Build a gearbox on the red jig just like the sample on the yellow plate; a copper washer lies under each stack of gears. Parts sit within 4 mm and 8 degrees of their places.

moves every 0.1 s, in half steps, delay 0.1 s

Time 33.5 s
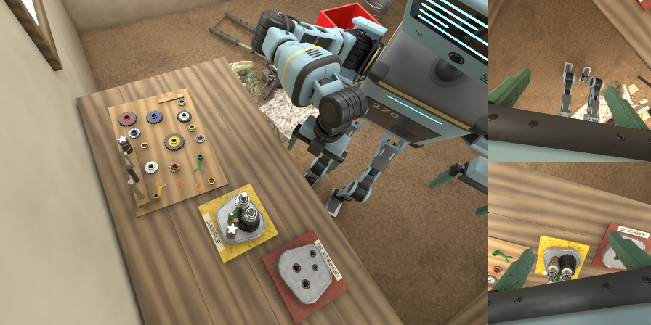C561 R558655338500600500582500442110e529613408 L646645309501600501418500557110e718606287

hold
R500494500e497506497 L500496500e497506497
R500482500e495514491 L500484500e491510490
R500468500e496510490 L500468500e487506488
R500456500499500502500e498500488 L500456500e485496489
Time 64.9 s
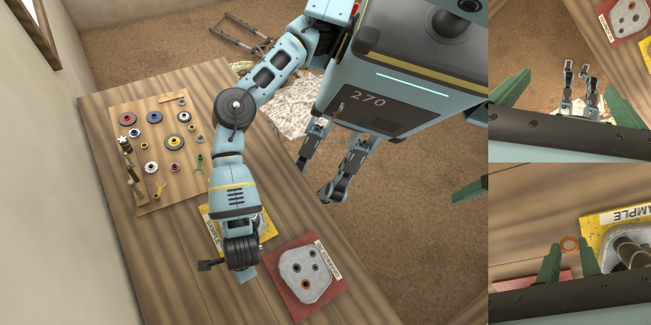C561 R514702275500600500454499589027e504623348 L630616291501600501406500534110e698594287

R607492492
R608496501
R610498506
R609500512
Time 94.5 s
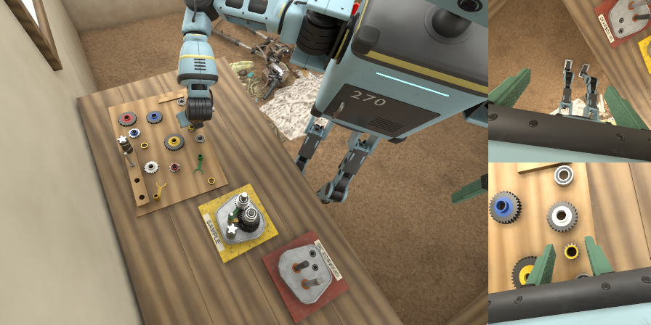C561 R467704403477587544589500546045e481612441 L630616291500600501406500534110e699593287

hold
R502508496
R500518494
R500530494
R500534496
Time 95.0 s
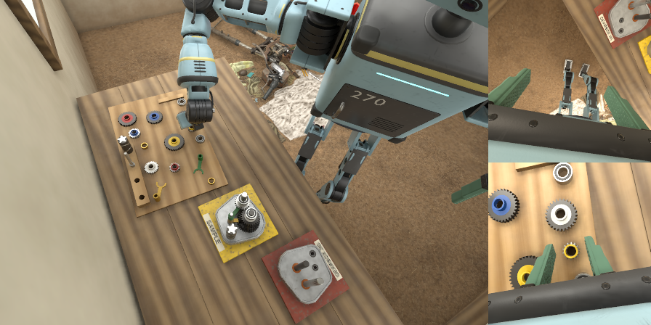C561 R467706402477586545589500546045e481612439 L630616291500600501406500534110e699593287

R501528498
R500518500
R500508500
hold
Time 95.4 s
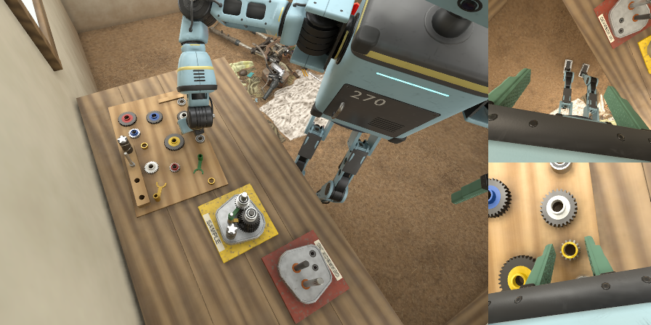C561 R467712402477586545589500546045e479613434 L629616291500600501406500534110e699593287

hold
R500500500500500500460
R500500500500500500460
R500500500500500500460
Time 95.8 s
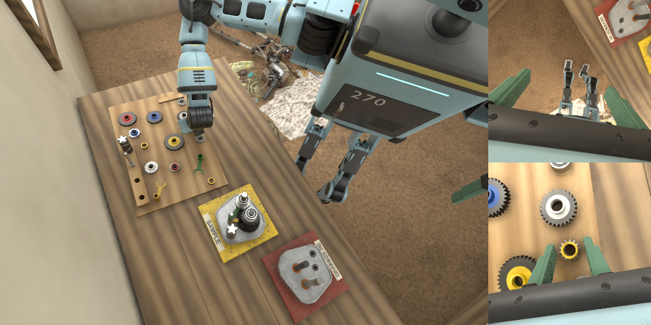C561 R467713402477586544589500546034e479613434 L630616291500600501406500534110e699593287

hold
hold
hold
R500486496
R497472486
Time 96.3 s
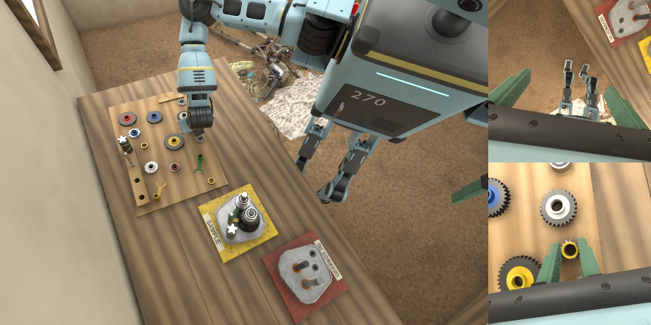C561 R467712401477587544589500546026e479613435 L629616291500600501406500534110e699593287

R491462458500496500500
R486460427500492500500
R485464405500488500500
R486468397500482500500
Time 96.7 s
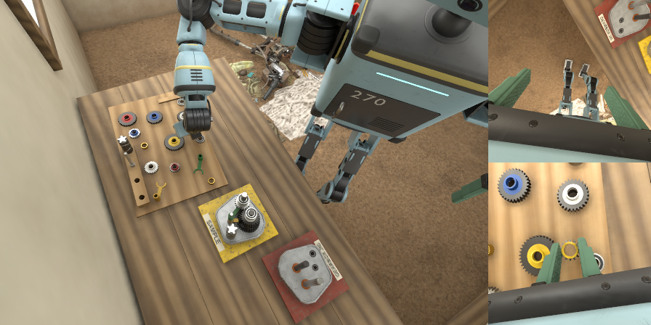C561 R465704390475587543587500550026e478613431 L630616291500600501406500534110e699593287

R487472395500480500500
R487476393500478500500
R492478393500474500500
R494478392499472502500
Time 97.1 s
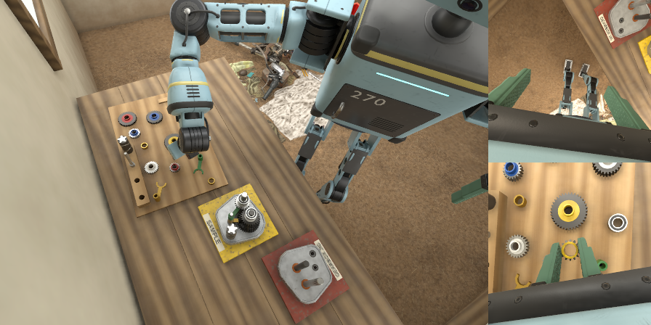C561 R462698364468587538576500565026e475613410 L629616291501600501406500534110e699593287

R497478391499472502500
R502478390500472500500
R505478392500470500500
R512478392499468502500
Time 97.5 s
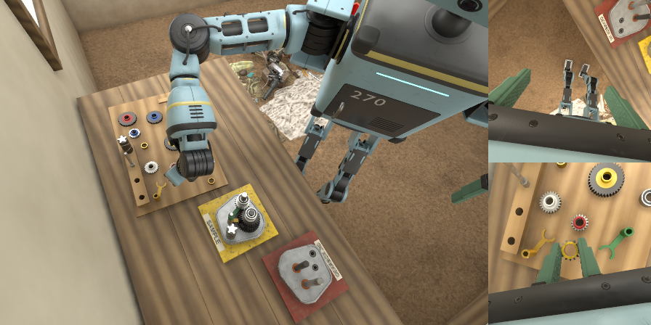C561 R462693342461587531562499578026e477613396 L629616291501600501406500534110e699593287

R518478393497468501500e520492424
R524478393498468499500e524490426
R533476397500468500500e528492431
R543476401500468500500e532492433
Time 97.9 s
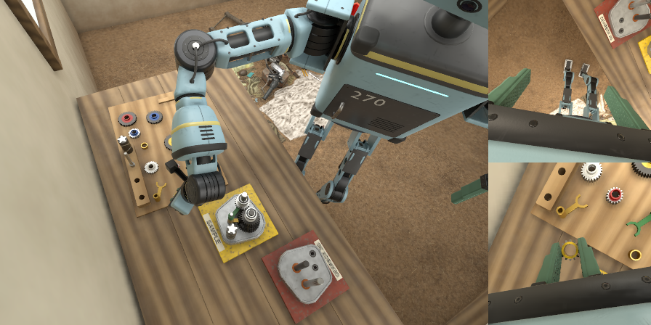C561 R467689319455587521541500591026e481611379 L629616291501600501406500534110e698594287

R551476406500468500500
R560478412500466500500
R568476418497468501500
R575476423497468501500
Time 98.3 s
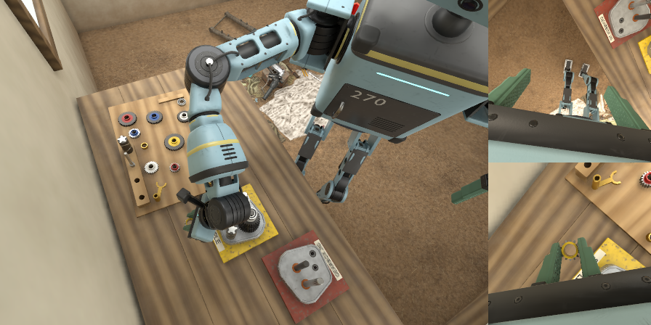C561 R481683296450587507514500599026e490610362 L629616291501600501406500534110e699593287

R580476431500468500500
R586476438500468500500e539484451
R593476443500470500500
R597478449500472500500
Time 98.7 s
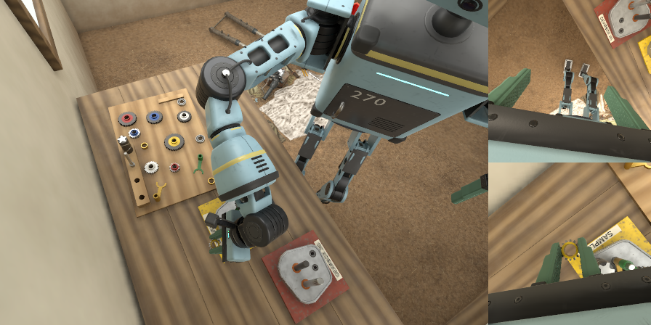C561 R497678283450586496493500600026e497608354 L629616291501600501406500534110e699593287

R598480456500472500500
R601480459498472499500
R602482462498474499500
R602482466500476500500
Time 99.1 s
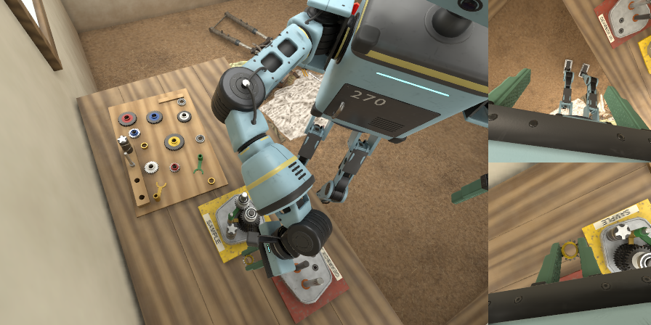C561 R519673273452586486472500596026e506606345 L629616291501600501406500534110e699593287

R603484469500478500500e557488461
R605486471500480500500
R606490474501484498500
R600492476501490498500
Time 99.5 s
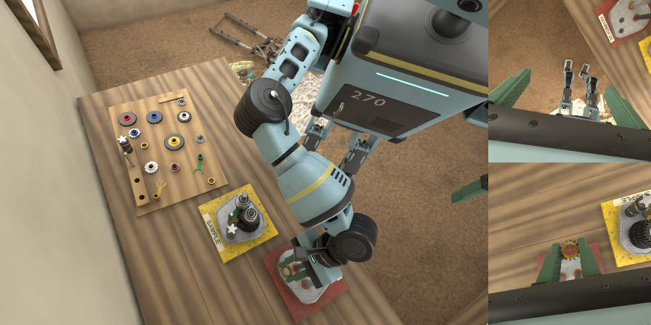C561 R542670266455586478457500590026e518604337 L630616291501600501406500534110e698594287

R587500482
R573506486
R547512491
R524514495
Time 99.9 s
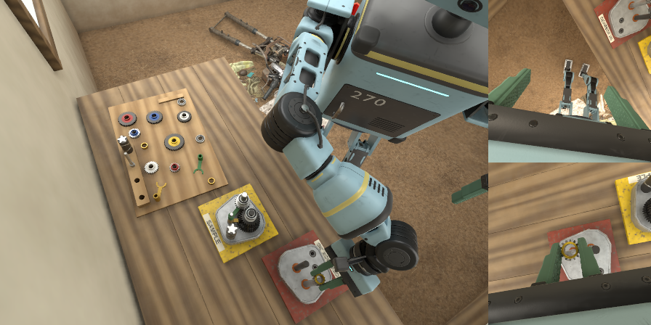C561 R560671262456587477454500589026e533606331 L630616291500600501406500534110e699593287

R509508499
R502502501
hold
hold
R498504499
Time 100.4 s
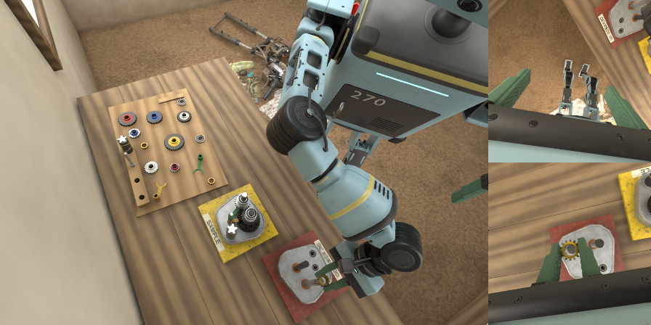C561 R562672262456587477454500589026e536607330 L629616291500600501406500534110e699593287

R498510499
R499516502
R500516500
R500512500
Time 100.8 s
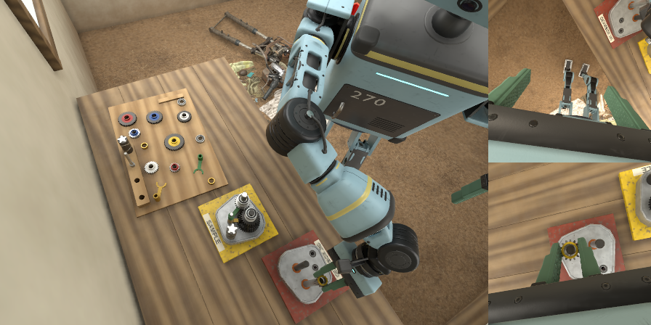C561 R562675262456587477454500589026e536609330 L629616291500600501406500534110e699594287

R500508500
hold
hold
hold
R500510500
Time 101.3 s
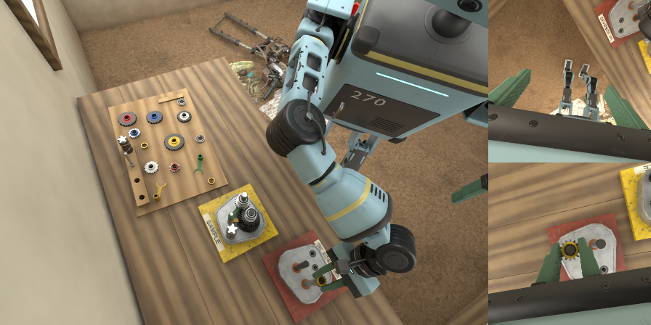C561 R562676262456587477454500589026e536610330 L630616291500600501406500534110e699594287

R500522500
R500538500
R500552500
R500562500
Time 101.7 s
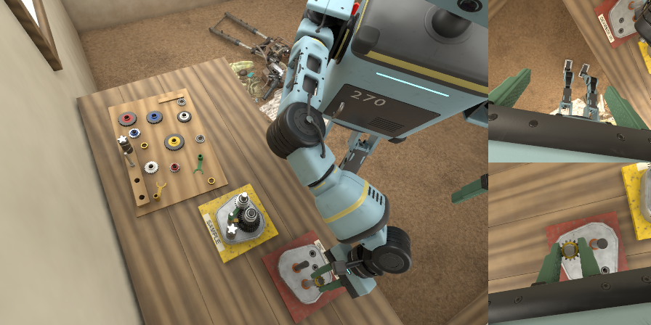C561 R562682262456587477454500589026e537614329 L630616291500600501406500534110e699593287

R500566500
R500564500
R499560502
R500550500
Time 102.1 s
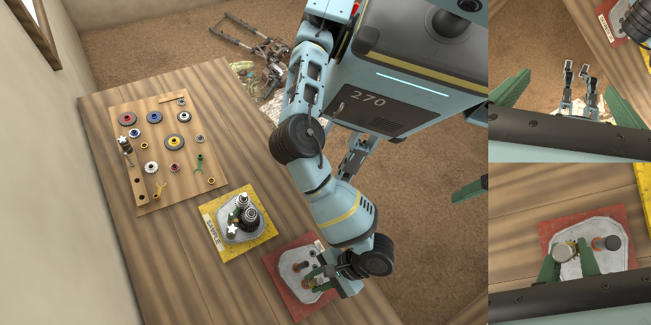C561 R562695262456587478454500589026e540621330 L630616291500600501406500534110e699594287

R500538500
R500528500
R500520500
hold
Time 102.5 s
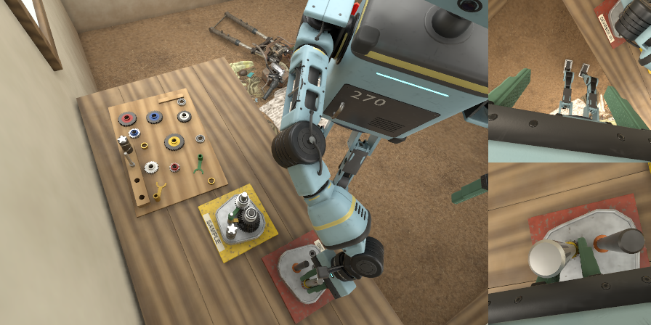C561 R562704262456587477454500589026e542626330 L630616291500600501406500534110e699593287

R500502500
hold
hold
R500500500500500500510
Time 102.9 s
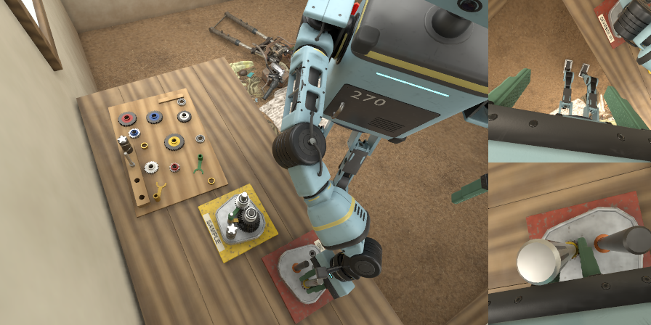C561 R562705262456587477454500589026e543627330 L630616291500600501406500534110e699593287

R500496500
R500482500
R500464500
R500438500
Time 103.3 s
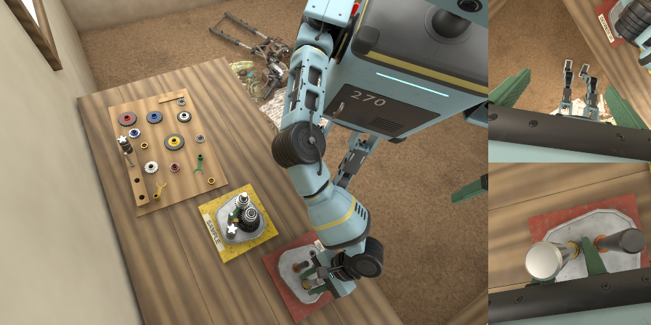C561 R562701262456587477454500589036e541625330 L629616291500600501406500534110e699594287

R499414502e478442495
R498400499e479434498
R499400502e480438501
R493414506
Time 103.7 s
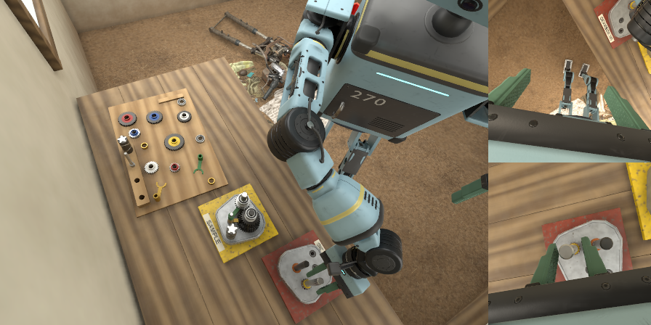C561 R562681262456587477454500589036e536612330 L630615291500600501406500534110e699593287

R481430514
R455452536500504500500
R432472556500508500500
R419488566502512501500
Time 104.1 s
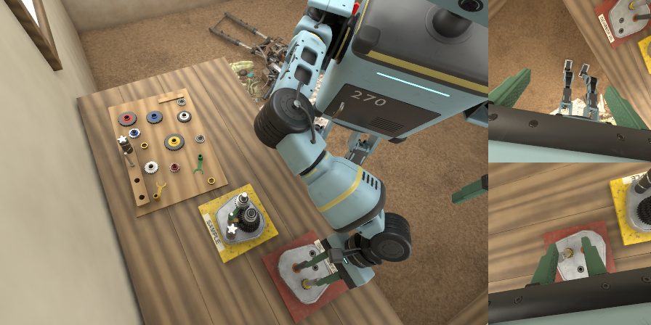C561 R555670268455587477456500590036e529605332 L630616291500600501406500534110e699593287

R415496571502514501500
R416504574500516500500
R416508574500518500500e426492554
R418512574502520501500
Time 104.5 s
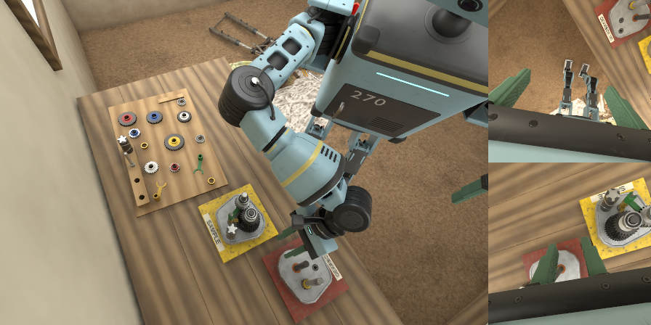C561 R537669284453587482465501594036e510602342 L630616291500600501406500534110e699593287

R417512576502520501506
R419514577502520501500
R421514578502520501500
R423516577500522500500e447502571
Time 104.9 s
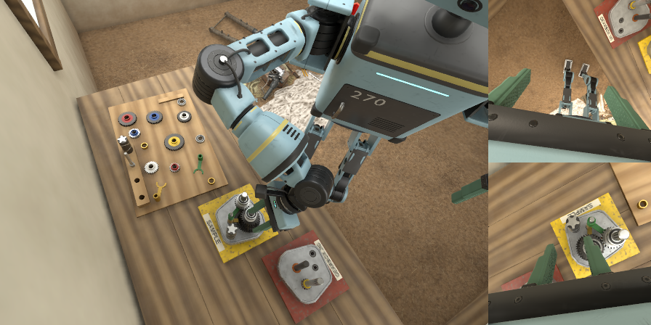C561 R516672303451586491482500598042e492603360 L629616291500600501406500534110e699594287

R423518579500522500500e452502575
R424518579502522501500e455506579
R426520580502522501500e461510579
R427522583500522500500e466512583
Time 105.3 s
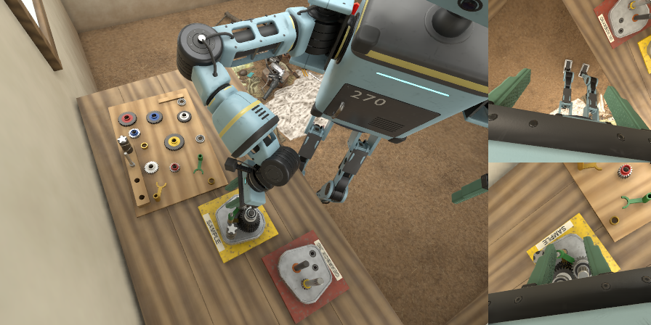C561 R500676320450586499498500600042e482604378 L630616291500600501406500534110e699594287

R429522583500522500500
R432524582500522500500
R431528584502520501500
R433528585502520501500
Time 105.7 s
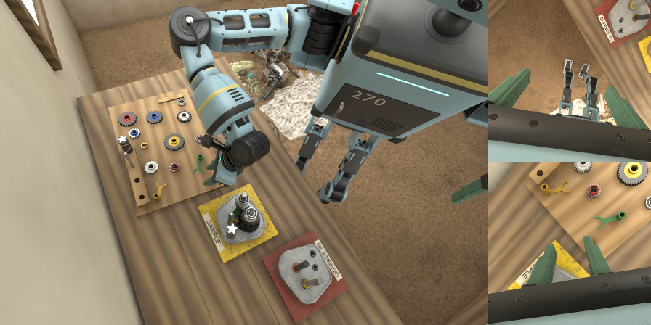C561 R486681337450587506513500599042e477606393 L630616291500600501406500534110e699593287

R436528584500520500500
R437528585500518500500
R437532585500516500500
R439534585500516500500
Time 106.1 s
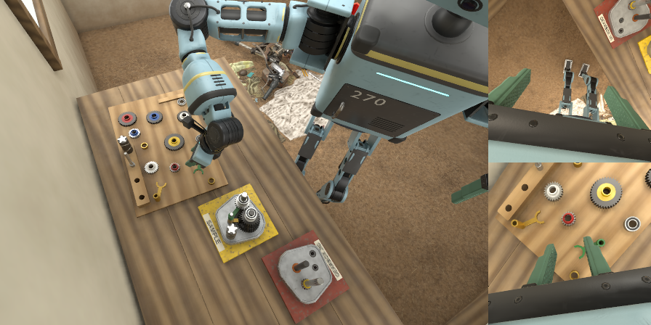C561 R470688358452587514529500596042e476610418 L630616291500600501406500534110e699593287

R440534584500516500500
R441538582500512500500
R446542579500508500500
R456540566
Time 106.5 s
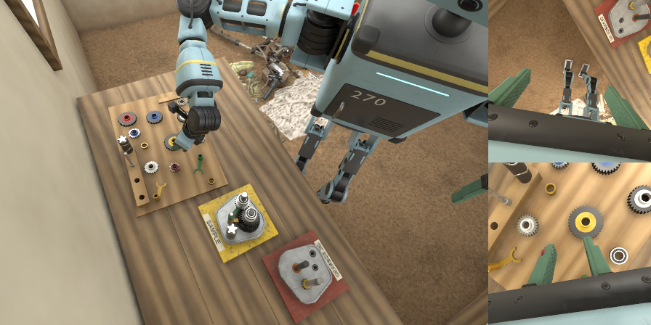C561 R459696374454587518537500593042e478612430 L629616291500600501406500534110e699593287

R465540553499502502500
R479532530
R490522513500500500500
R498512506
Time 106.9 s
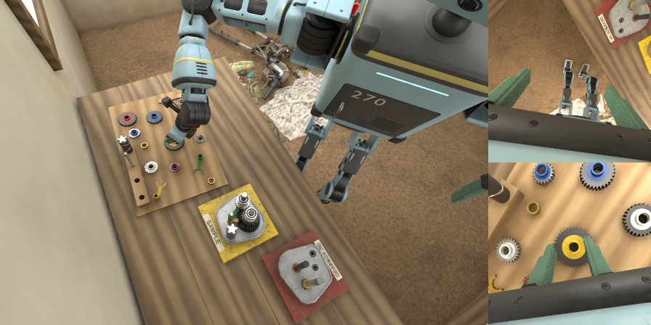C561 R452703384454587519538500592042e480612437 L629616291500600501406500534110e699593287

hold
R500500500
hold
R500502500
R499508502
R499514502
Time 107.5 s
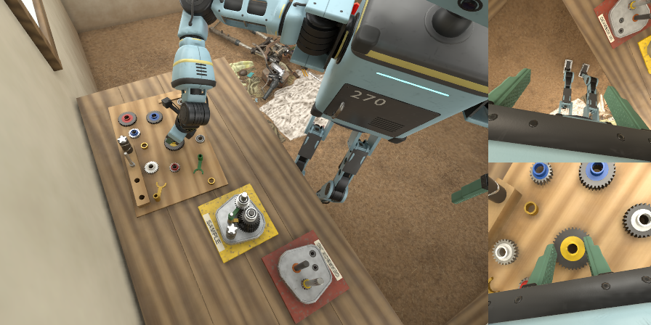C561 R452705384454587519538500592042e480612436 L630616291500600501406500534110e699593287

R499522502
R500526500
R500520500
R502514501
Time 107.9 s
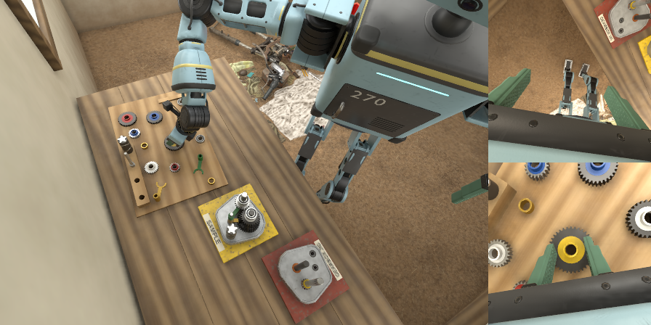C561 R452709385454587519538500592042e479613434 L630616291500600501406500534110e699593287

hold
hold
R499502502500500500460
hold
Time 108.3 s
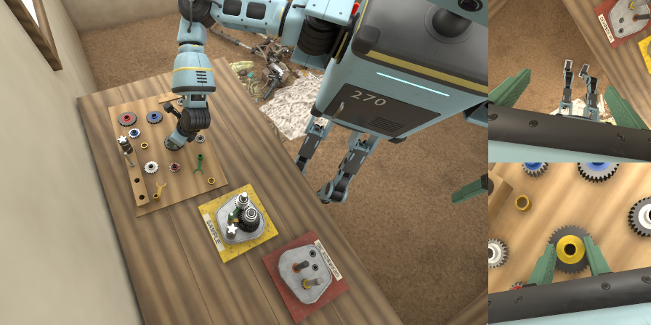C561 R452711385454587519538500592041e479613433 L630616291500600501406500534110e699593287

hold
hold
hold
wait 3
R500488496
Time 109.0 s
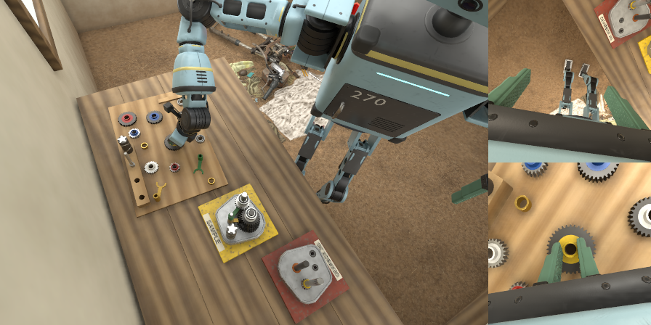C561 R452711385454587519538500592023e479613433 L630616291500600501406500534110e699593287

R499472487
R502460458500498500500
R509456430500496500500
R514458408500492500500
